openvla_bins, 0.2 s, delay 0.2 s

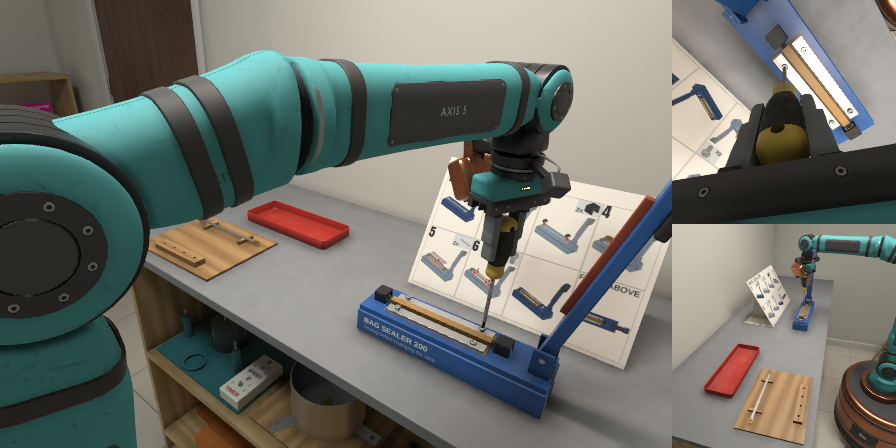R 249 39 632, -1 91 42, -91 17 -39, 31. Base. Camera 518, 2 -91 -42

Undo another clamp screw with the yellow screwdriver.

129 128 128 129 53 94 1 128 128 128
